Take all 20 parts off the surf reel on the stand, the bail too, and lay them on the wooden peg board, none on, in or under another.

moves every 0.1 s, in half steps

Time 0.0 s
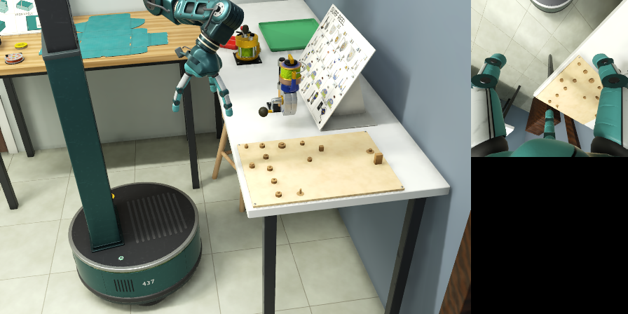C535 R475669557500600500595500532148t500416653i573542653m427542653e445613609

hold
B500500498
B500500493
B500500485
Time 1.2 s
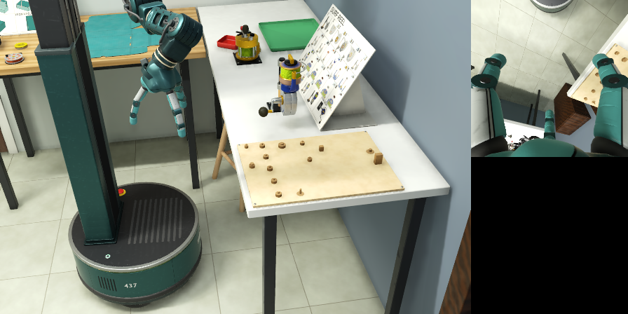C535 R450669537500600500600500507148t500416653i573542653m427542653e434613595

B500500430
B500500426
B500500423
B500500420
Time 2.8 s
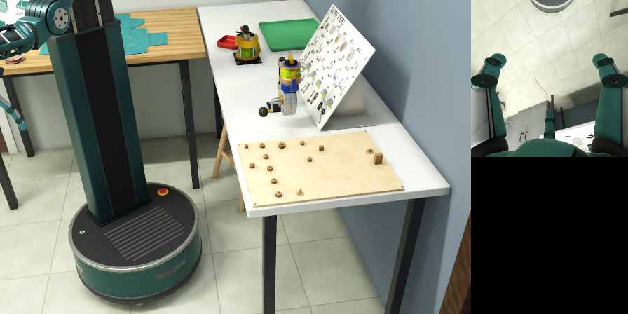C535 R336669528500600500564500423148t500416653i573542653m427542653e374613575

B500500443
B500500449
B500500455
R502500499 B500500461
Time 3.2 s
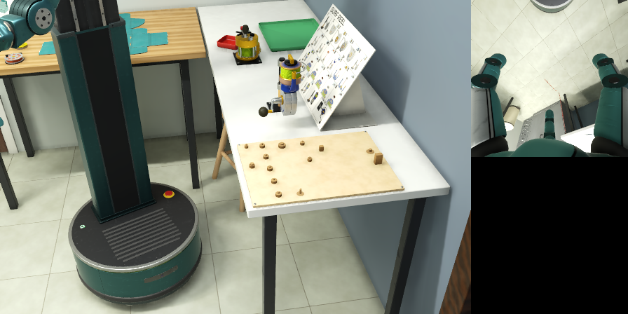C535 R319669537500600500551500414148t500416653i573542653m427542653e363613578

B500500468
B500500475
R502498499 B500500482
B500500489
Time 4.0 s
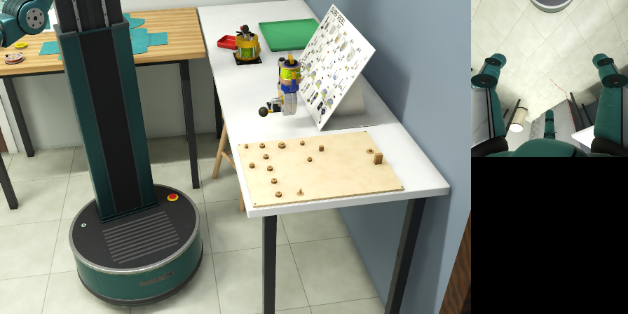C535 R311668540500600500543499410148t500416653i573542653m427542653e359613577

B535500500
B543500500
B550500499
B556500499
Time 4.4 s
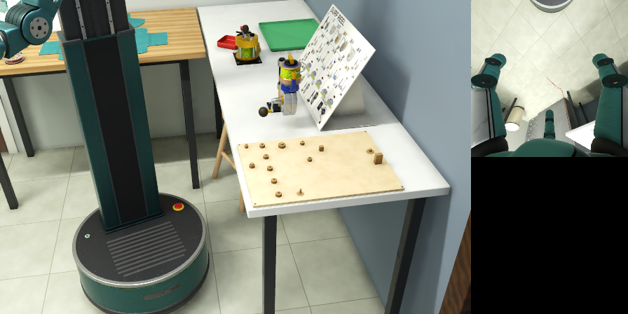C535 R320669522500600500543500410148t500416653i573542653m427542653e367613561

B562500499
B566500499
B568500499
B569500499
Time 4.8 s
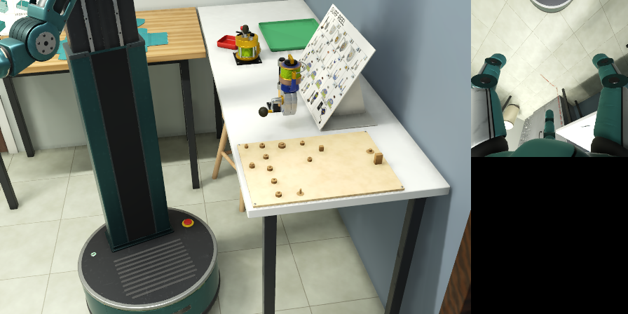C535 R332669496500600500543500410148t500416653i573542653m427542653e379613536

B569500499
B568500499
B564500499
B560500499
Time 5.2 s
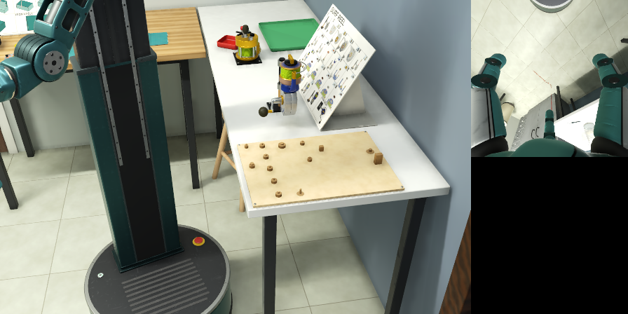C535 R343669473500600500543500410148t500416653i573542653m427542653e391613509

B555500500
B548500500
B540500500
B532500499
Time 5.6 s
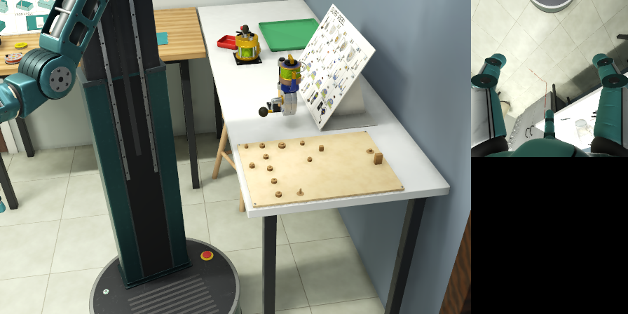C535 R353669452500600500543500410148t500416653i573542653m427542653e400613490

B524500499
B514500500
B505500502
B500500510
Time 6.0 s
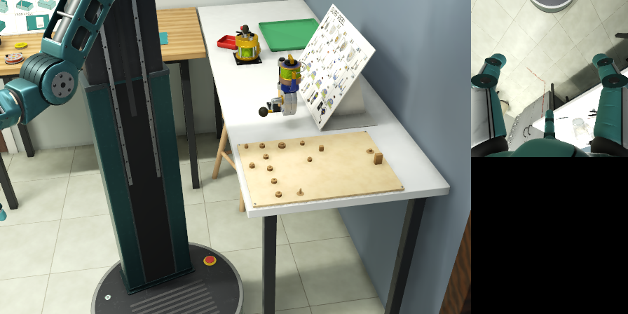C535 R355669447500600500543500410148t500416653i573542653m427542653e403613484

B499500524
B500500539
R505500497 B500500551
B500500561
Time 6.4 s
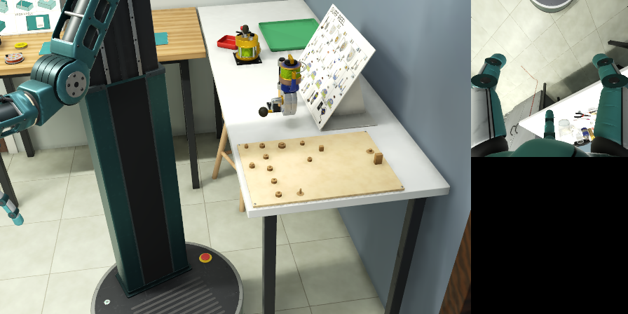C535 R366669441500600500552500414148t500416653i573542653m427542653e410613481

B500500568
B500500572
B500500574
B500500572
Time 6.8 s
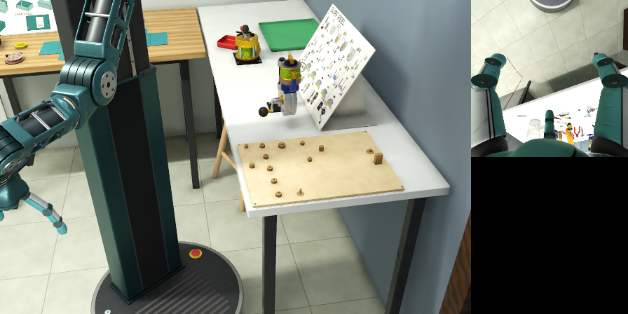C535 R393669428500600500571500429148t500416653i573542653m427542653e424613479

B500500566
B500500557
B500500547
B500500534
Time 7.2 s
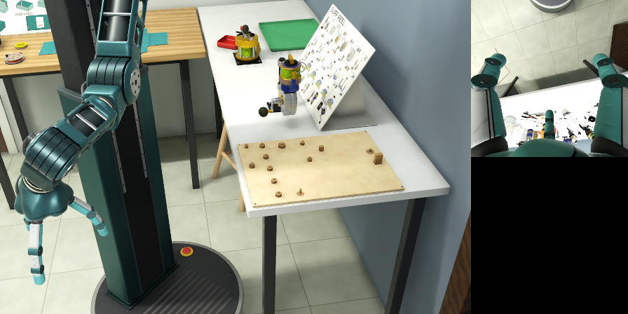C535 R414669424500600500581500442148t500416653i573542653m427542653e437613479

B500500519
R497500502
R496500501
hold
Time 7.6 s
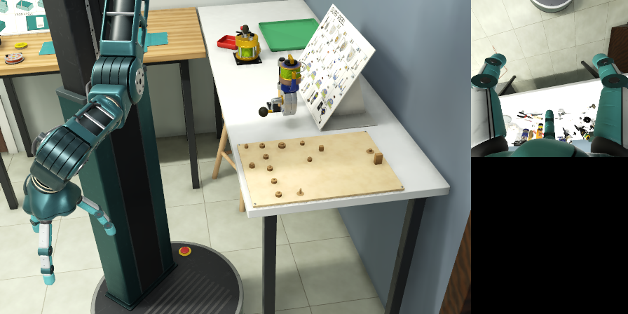C535 R416669424500600500582500443148t500416653i573542653m427542653e439613479

hold
hold
hold
R500506500e500506500
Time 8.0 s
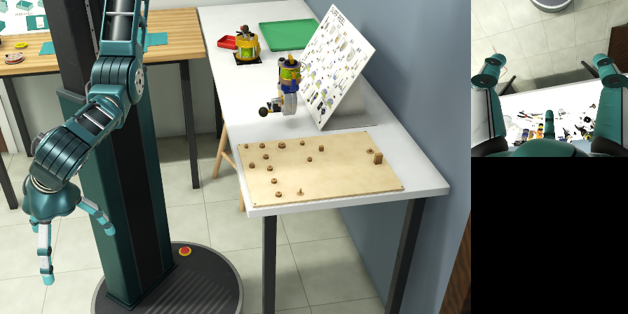C535 R415669424500600500582500443148t500416653i573542653m427542653e439613479

R500520500e500520500
R500536500e500536500
R500550500e500544500
R500554500e500544500
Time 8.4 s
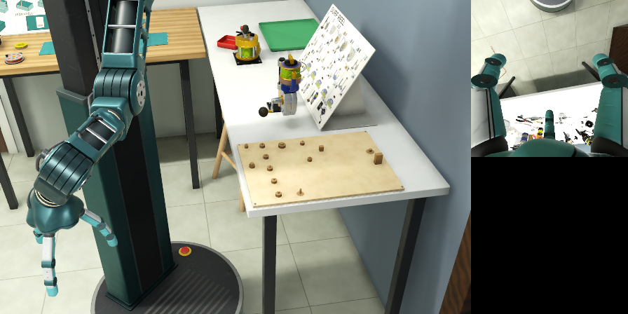C535 R415678424500600500582500443148t500416653i573542653m427542653e439619479

R500548500e500542500
R500540500e500542500
R501540502e500542500
R500538500e500540500
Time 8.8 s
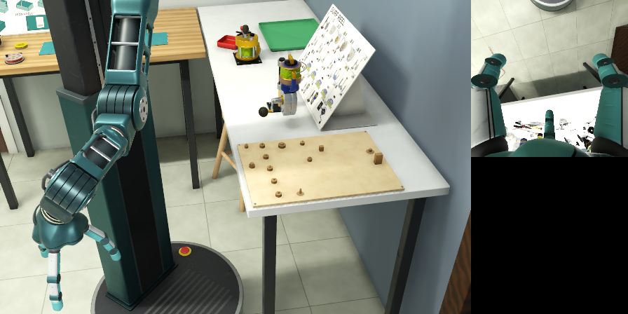C535 R415686424500600500582500443148t500416653i573542653m427542653e439628479

R500530500e500540500
R500514500e500528500
hold
hold
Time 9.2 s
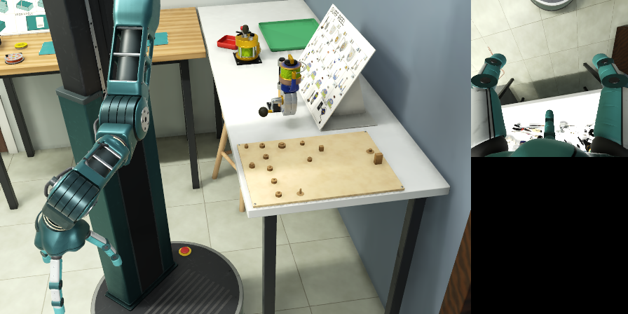C535 R415690424500600500582500443148t500416653i573542653m427542653e439634479

hold
hold
R511506502496500501500t500502500i498499500m502499500
R522514504493500500500t500508500i493496500m507496500
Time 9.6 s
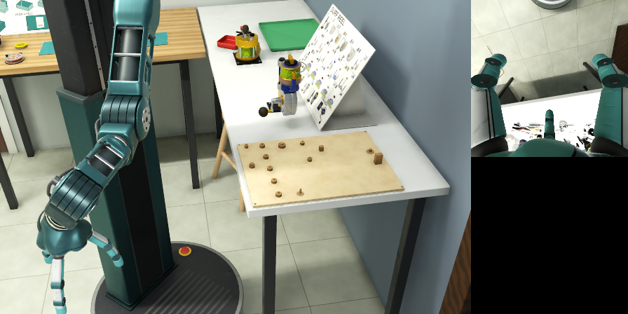C535 R417691424500600498582499443148t500417653i571541653m429541653e439635480

R532522507488502501500t500512500i490494500m510494500
R539524507485502503500t500511500i490495500m510495500
R553530510481500503500t500508500i492496500m508496500
R562536513477502501500t500505500i497498500m503498500
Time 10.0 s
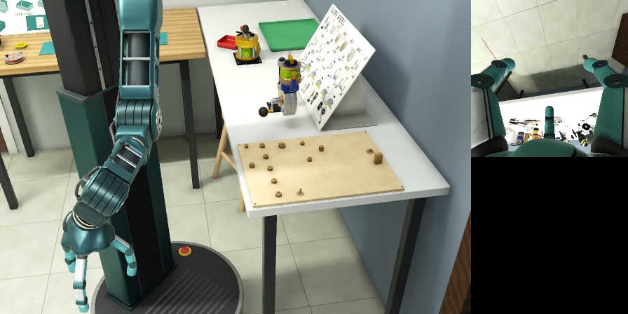C535 R427697425498599486582493443122t500431653i560535653m440535653e444641488

R573538523476504500500t500501501i496498501m504498501
R584536528474504498500t500513502i476486500m524486500
R594534538471504496500t500499499i499500499m501500499
R600530548469504494500t500506500i493496500m507496500
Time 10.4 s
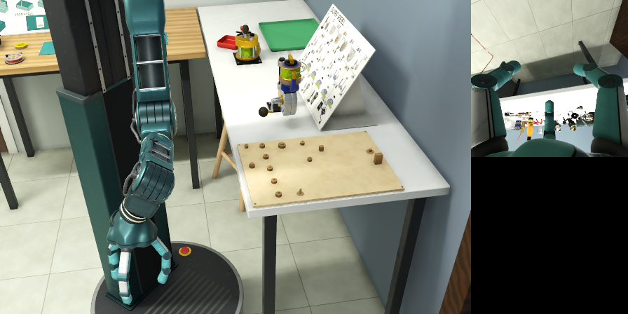C535 R445704432498594466580481443102t500436654i549528653m451528653e450650504

R602522554471506493500t500495498i512507499m488507499
R604516557473506489500t500497499
R602510561475506488500m493504499
R600504565477506487500
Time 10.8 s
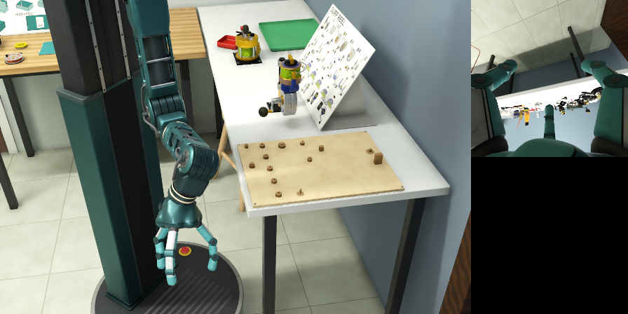C535 R468707444502585447575464445117t500433652i558533653m442533653e452655522

R598498569475506485500
R596492573477504484500
R591486576479504483500
R587480579480502482500
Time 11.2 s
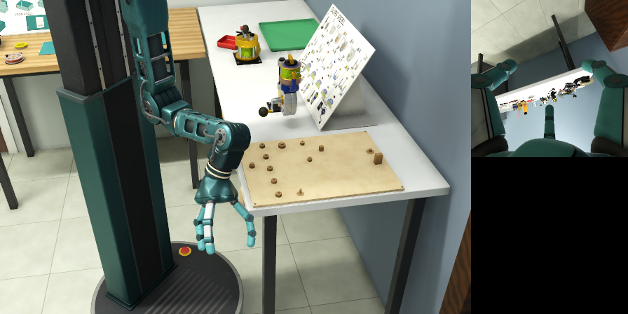C535 R488704460509574433568447450118t500433652i558534653m442533653e449656534

R582478582482500481500
R579474584483500478500
R572472589484498477500
R567472595486496476500
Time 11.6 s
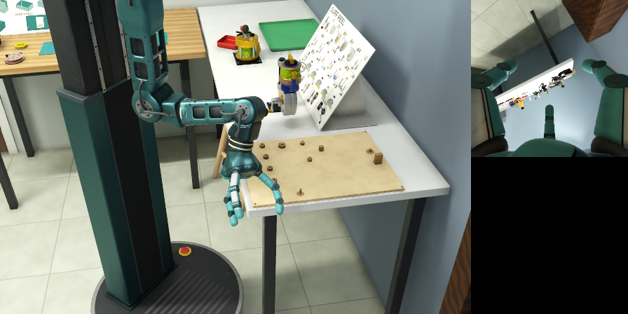C535 R505698478519562424559431458118t500433652i558534653m442533653e443656538

R560472599489494476500
R552472602490494475500
R545472605491492472500
R537474608494490470500
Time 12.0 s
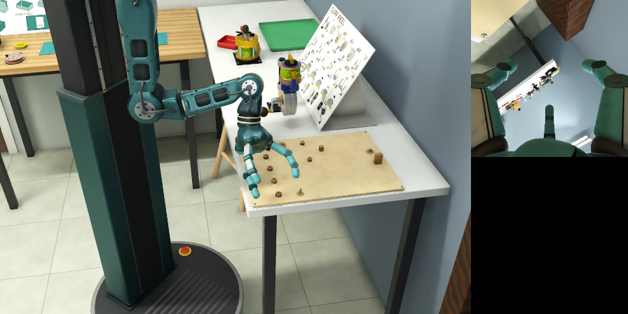C535 R515692498532552421548419465118t500433652i558534653m442533653e439656536

R526476613497488471500
R517478617500486471500
R508480615503484469500
R499484616506482467500
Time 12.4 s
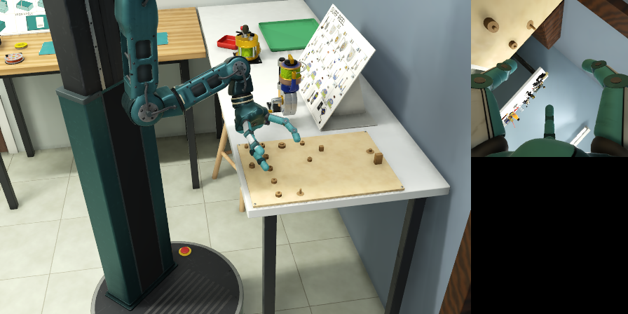C535 R519687526552542426529409470118t500433652i558534653m442533653e437656532

R491490618508480466500
R483494618510478464500
R475500616514474464500
R471506614519470463500
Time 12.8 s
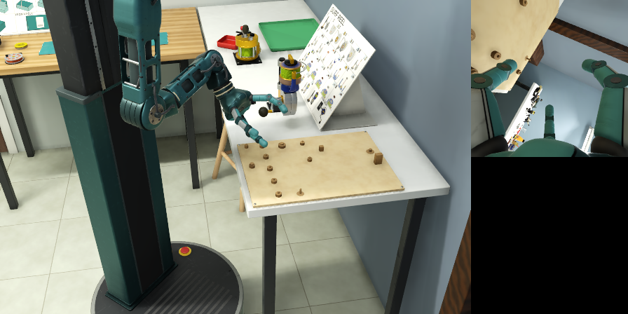C535 R516685548571532437512407466118t500433652i558534653m442533653e438655525

R470512610521468464500
R470518605522466465500
R470524602525462469500
R474528600523460473500
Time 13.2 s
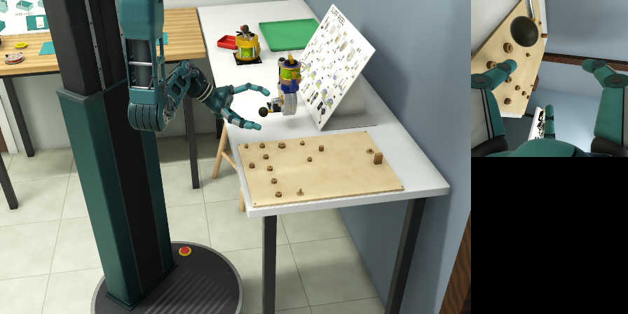C535 R510689572590520462499412452118t500433652i558534653m442533653e443655521

R476532596519458475500
R478534592519458478500
R482534584515462483500
R484534576510466486500
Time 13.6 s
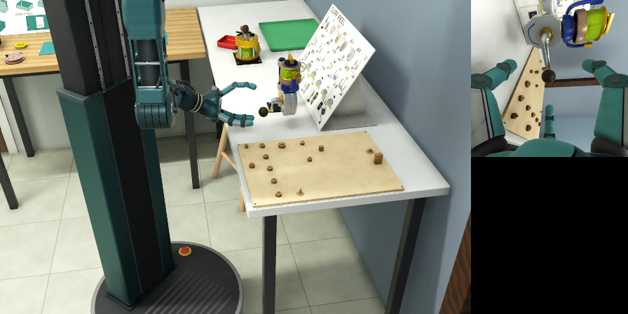C535 R505696594600506494501420440118t500433652i558534653m442533653e446656524

R488532564506470491500
R488528554505474494500
R492522542504480495500
R493516532502484496500
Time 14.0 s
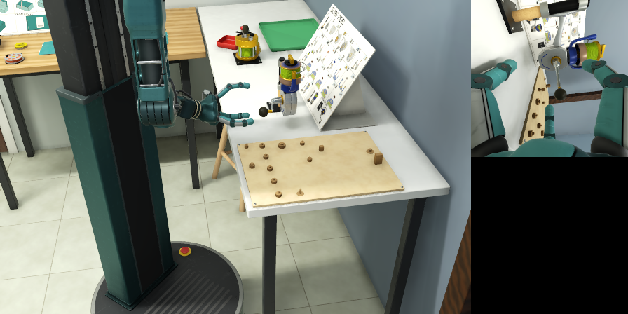C535 R502702606599500512508422438118t500433652i558534653m442533653e446656529

R497510517
R499502506500496500500
hold
R500500500
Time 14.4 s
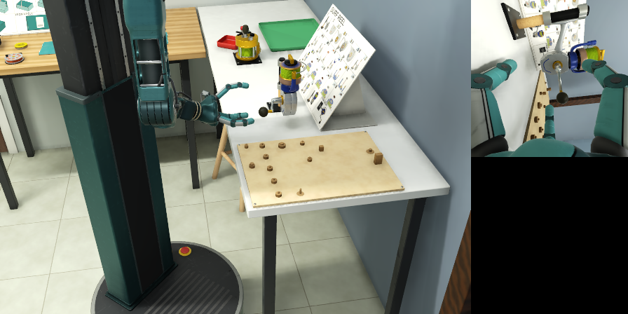C535 R502702607599500515509422438118t500433652i558534653m442533653e446656530

R503500501
R513498501503500501500
R527498504506500501500
R539496505507500500500
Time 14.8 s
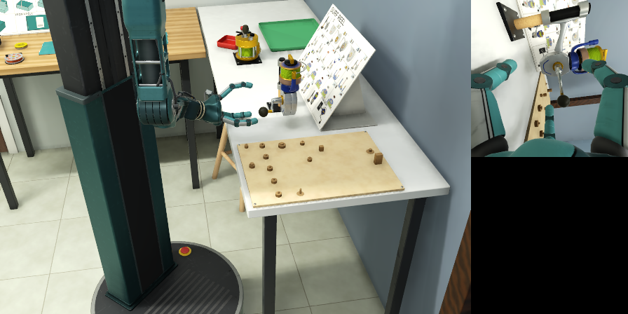C535 R505702607599500515510423436118t500433652i558534653m442533653e446656530

R547496505507500500500
R548496503508500502500
R547496505508500502500
R539496505506500501500
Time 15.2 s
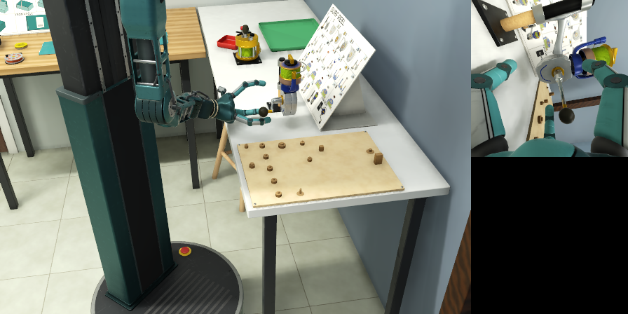C535 R515701608599500514510428432118t500433652i558534653m442533653e445656532

R531496503506500501500
R521490498
R511482495
R503478493
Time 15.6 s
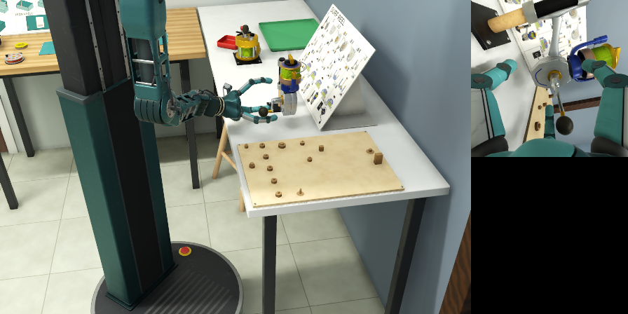C535 R520698608599500514510429430118t500433652i558534653m442533653e445656532

R501476494
R501474494
R501470497
R499472498494500499500
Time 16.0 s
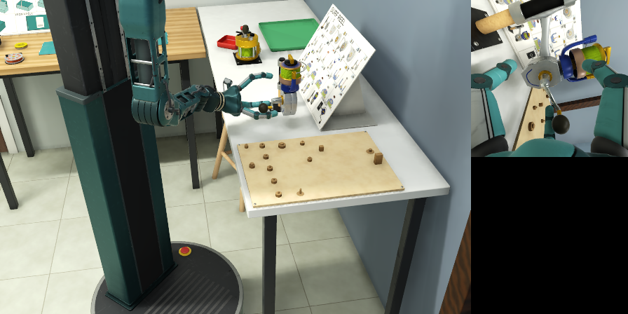C535 R520693607599500514510430429119t500433652i558534653m441534652e444656529

R500474500489500498500
R500480500487500499500
R499486503488498501500
R499494503
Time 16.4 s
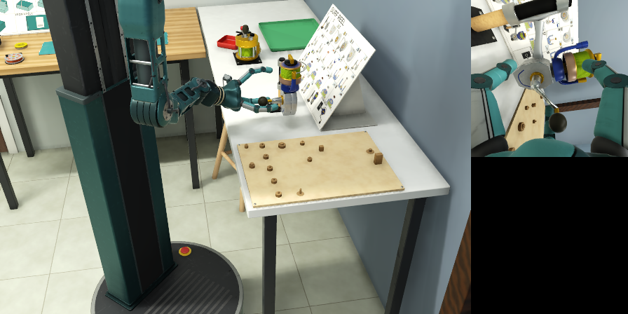C535 R520689608599500515510425435119t500433652i558534653m441534652e444656528

R500498500497500499500
Rm502499501
hold
hold
R502502492493500500500
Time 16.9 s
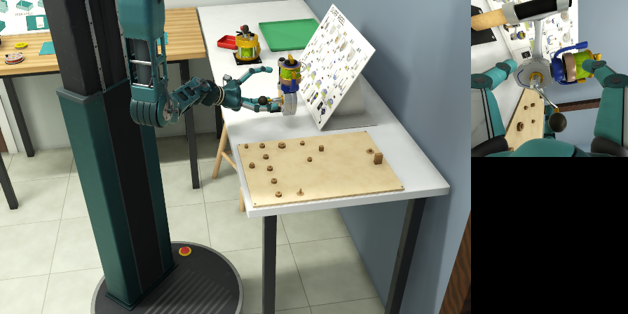C535 R520689607599500515510425435118t500433652i558534653m442534653e444656528

R504504481487500499500m501499500
R506508469483500497500
R506512462479500497500m500500499
R505508458481502496500m499501500
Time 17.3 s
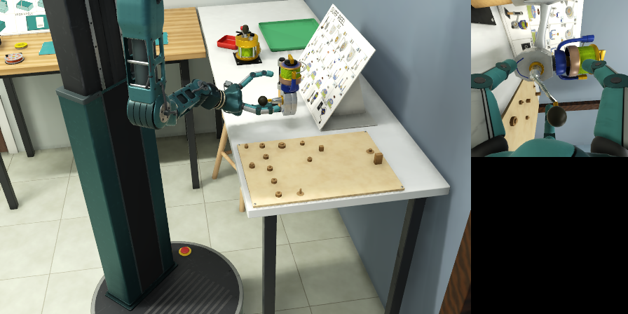C535 R521691601599500515509417445117t500433652i558534653m443533653e442656525

R505500458486500497500m499501500
R508488456492500498500
R507476457
R505464465
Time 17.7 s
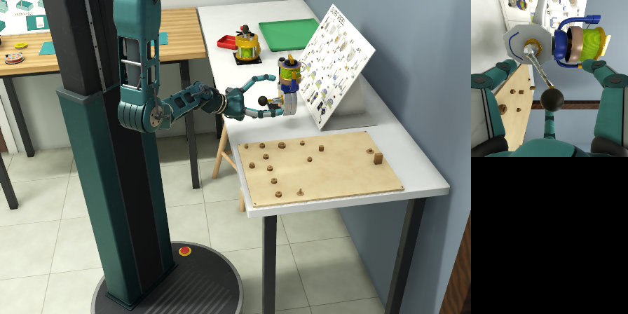C535 R523689592599500515507413451118t500433652i558534653m442534653e437654519

R503454476
R501450494
R500450510
R496454529
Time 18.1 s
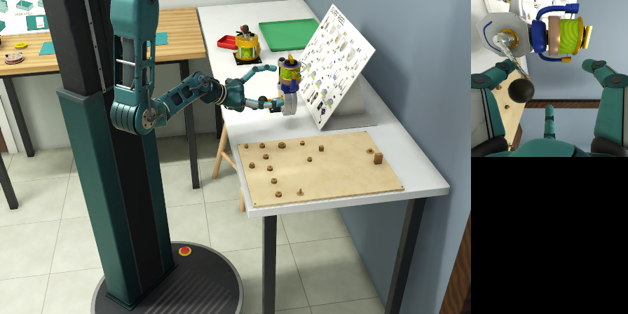C535 R523680590599500515508413451119t500432652i558534653m442534653e435653516

R494460548
R492482559t500503501
R491504562
R493528553t500501500
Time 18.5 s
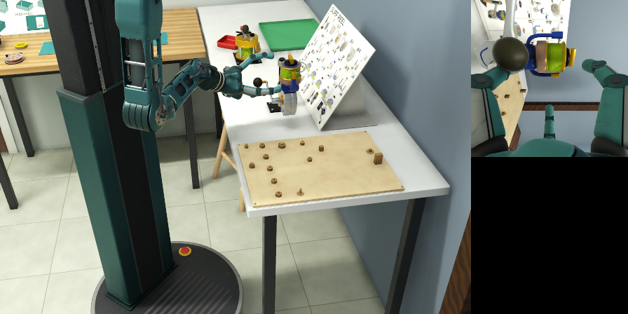C535 R521674601599500514507413451117t500434653i558534653m442534653e441655523

R494546538
R497556517
R501560497t500496500
R505554472
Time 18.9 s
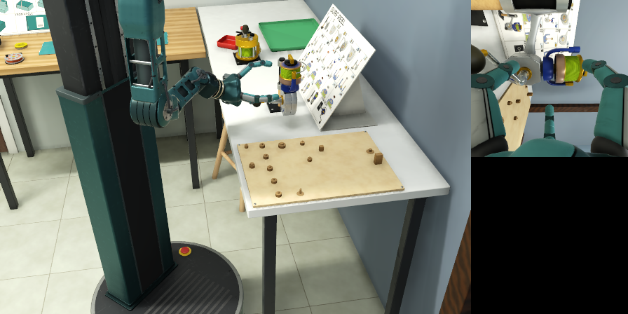C535 R521685606599499514507413450116t500436653i558534653m442534653e443656528

R507540454t500495500
R507520442t500496499
R507500439
R507476447
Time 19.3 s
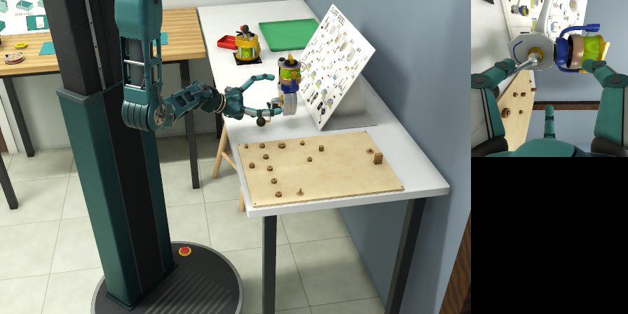C535 R522690595599500515507414450120t500429652i558534653m442534653e439655521

R505458458
R503444479t500504501
R501440497t500505501
R497444521t500506501
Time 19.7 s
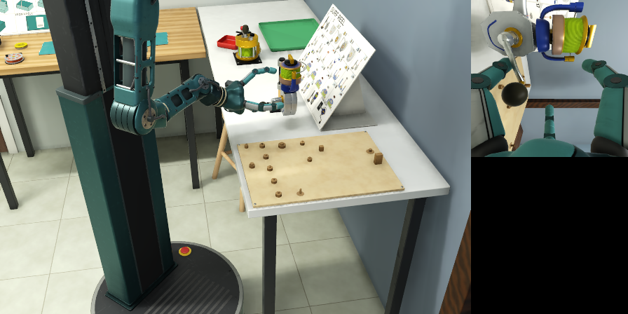C535 R523680589599500515508413451121t500428652i558534653m442534653e435653516

R495454542t500507501
R492474556
R491496562t500505500
R492520556
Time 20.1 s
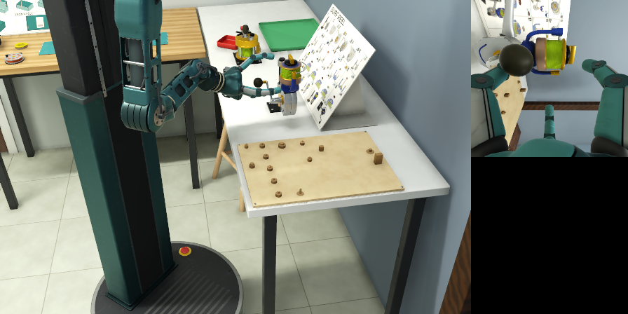C535 R521674598599500514507413451116t500435653i558534653m442534653e441655522

R494538545t500499500
R495552525t500497500
R499560506t500496500
R502558482t500495500
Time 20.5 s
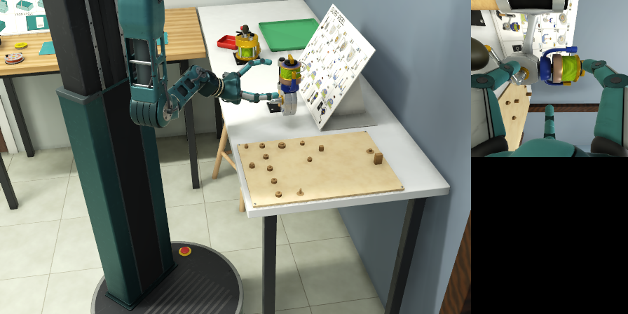C535 R520682606599499514507413450115t500438653i558534653m442534653e443656528

R506548462t500494500
R507530447t500495499
R507510439t500496499
R508484441
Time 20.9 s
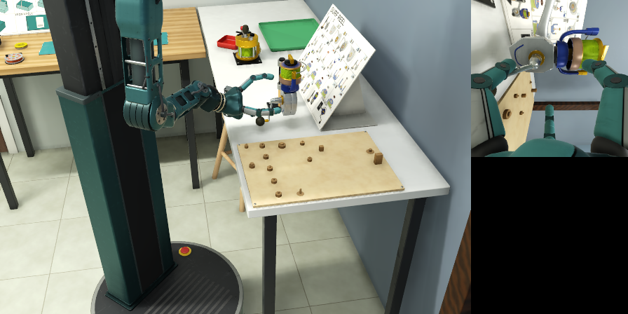C535 R522691596599500515507414450120t500430652i558534653m442534653e440655522

R508464451
R503450469t500503501
R500442490t500504501
R497440514t500506501
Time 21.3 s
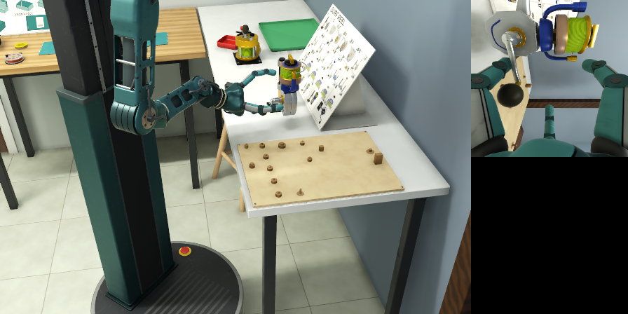C535 R523681589599500515508413451122t500427652i558534653m442534653e435653516

R496448534t500507501
R493466551t500507501
R492486559t500506501
R492510559t500503500
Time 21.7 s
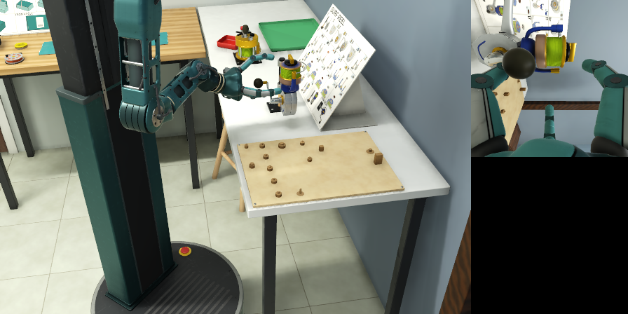C535 R521674598599500514507413451116t500435653i558534653m442534653e440655521

R492530552
R495548535t500498500
R498558516t500496500
R500558490t500495499
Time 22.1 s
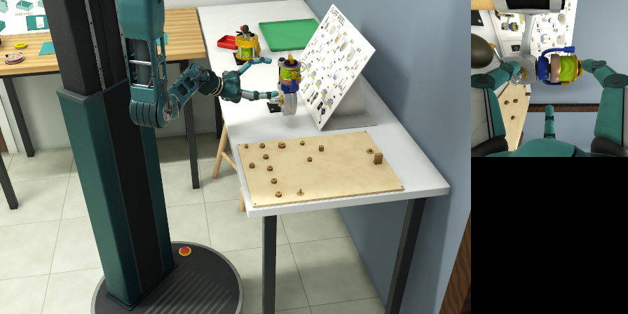C535 R520683606599499514507413450115t500438653i558534653m442534653e443656527

R503554469t500494499
R506538452t500494499
R508520441
R507498447t500497500
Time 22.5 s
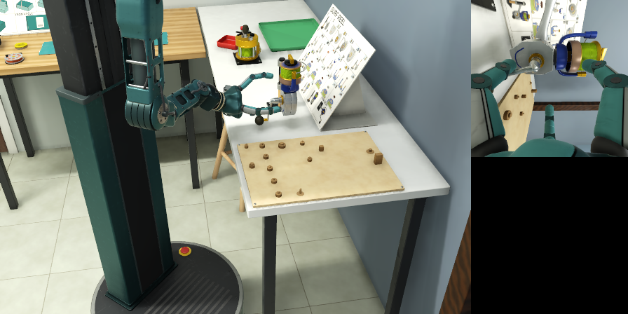C535 R521690599599500515507414450119t500432652i558534653m442534653e440655523

R505484458
R504480473t500501500
R503484483t500503500
R503490493t500504501
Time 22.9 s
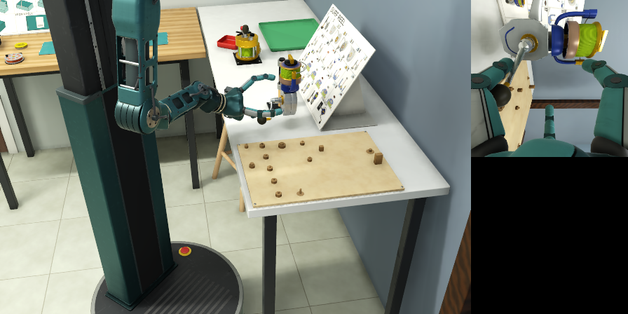C535 R522688591599500515507414450121t500428652i558534653m442534653e437654518

R501494497t500505501
Rt500506501
Rt500506501
Rt500504501
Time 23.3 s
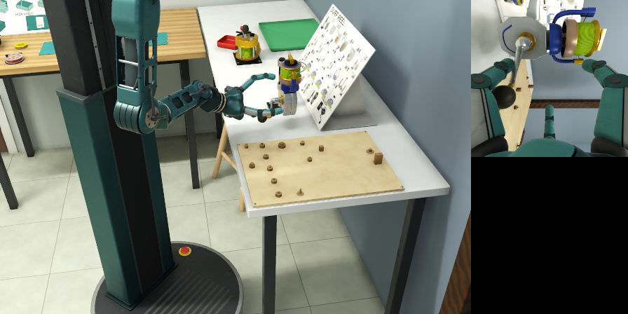C535 R522687591599500515507413450120t500430652i558534653m442534653e436654517

R493502500t500501500i495497500m505497500
R481504501i491495500m510494500
R467506498i490494500
R454506497i490494500m510494500
